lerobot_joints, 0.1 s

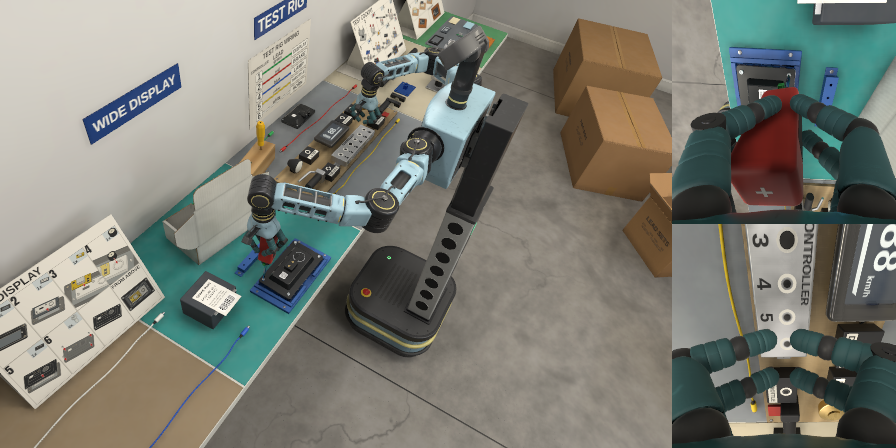R joints 74 49 -80 117 -100 93 -113, 411 -158 102, 1 0 -100, 100 0 1, 9, tips 19 -13 109, 19 12 109, -19 13 109, -19 -12 109. L joints 80 97 -70 70 -91 102 -25, 312 666 204, -2 -3 -100, 100 4 -2, 6, tips 20 13 127, 19 -10 127, -19 -29 130, -19 23 129. Torso joints 673. Base. Camera -196 1391 1299, 26 -62 -74, -86 -49 11
{"right_j1.pos": 74.0, "right_j2.pos": 49.3, "right_j3.pos": -79.6, "right_j4.pos": 117.2, "right_j5.pos": -100.3, "right_j6.pos": 93.0, "right_j7.pos": -113.3, "right_grip.pos": 8, "right_thumb_x.pos": 18.6, "right_thumb_y.pos": -12.5, "right_thumb_z.pos": 109.0, "right_index_x.pos": 18.6, "right_index_y.pos": 12.3, "right_index_z.pos": 108.9, "right_middle_x.pos": -18.6, "right_middle_y.pos": 12.6, "right_middle_z.pos": 108.7, "right_ring_x.pos": -18.6, "right_ring_y.pos": -12.1, "right_ring_z.pos": 109.3, "left_j1.pos": 79.6, "left_j2.pos": 97.4, "left_j3.pos": -69.7, "left_j4.pos": 70.1, "left_j5.pos": -91.1, "left_j6.pos": 101.7, "left_j7.pos": -24.9, "left_grip.pos": 5, "left_thumb_x.pos": 19.8, "left_thumb_y.pos": 12.6, "left_thumb_z.pos": 127.2, "left_index_x.pos": 18.6, "left_index_y.pos": -9.8, "left_index_z.pos": 127.1, "left_middle_x.pos": -18.6, "left_middle_y.pos": -29.3, "left_middle_z.pos": 130.4, "left_ring_x.pos": -18.6, "left_ring_y.pos": 22.8, "left_ring_z.pos": 129.1, "t1.pos": 673.1, "forward.pos": 0.0, "left.pos": 0.0, "turn_left.pos": 0.0}

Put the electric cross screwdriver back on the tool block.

{"right_j1.pos": 74.1, "right_j2.pos": 49.1, "right_j3.pos": -79.5, "right_j4.pos": 117.0, "right_j5.pos": -100.3, "right_j6.pos": 93.1, "right_j7.pos": -113.3, "right_grip.pos": 8, "right_thumb_x.pos": 18.6, "right_thumb_y.pos": -12.6, "right_thumb_z.pos": 109.1, "right_index_x.pos": 18.6, "right_index_y.pos": 12.4, "right_index_z.pos": 109.0, "right_middle_x.pos": -18.6, "right_middle_y.pos": 12.7, "right_middle_z.pos": 108.6, "right_ring_x.pos": -18.6, "right_ring_y.pos": -12.3, "right_ring_z.pos": 109.5, "left_j1.pos": 79.6, "left_j2.pos": 98.6, "left_j3.pos": -70.0, "left_j4.pos": 71.5, "left_j5.pos": -90.4, "left_j6.pos": 100.4, "left_j7.pos": -23.1, "left_grip.pos": 0, "left_thumb_x.pos": 18.8, "left_thumb_y.pos": 0.5, "left_thumb_z.pos": 121.8, "left_index_x.pos": 19.6, "left_index_y.pos": 2.2, "left_index_z.pos": 123.1, "left_middle_x.pos": -18.6, "left_middle_y.pos": 14.6, "left_middle_z.pos": 109.7, "left_ring_x.pos": -18.6, "left_ring_y.pos": -16.9, "left_ring_z.pos": 104.2, "t1.pos": 672.8, "forward.pos": -0.1, "left.pos": 0.0, "turn_left.pos": 0.0}
